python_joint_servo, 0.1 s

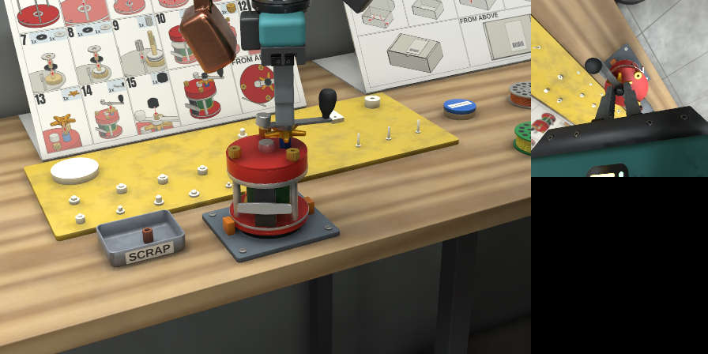R joints -28 0 104 0 77 -18, 577 278 147, 0 0 -100, -72 69 0, 17. Base. Camera -62 898 515, 66 -60 -45, -69 -73 -3
arm.servo_j([-0.495, -0.007, 1.810, -0.001, 1.342, -0.312])
arm.gripper.move(0.017)
base.move(0.000, 0.000, 0.000)

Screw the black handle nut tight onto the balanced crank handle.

arm.servo_j([-0.494, -0.010, 1.812, 0.002, 1.336, -0.238])
arm.gripper.move(0.032)
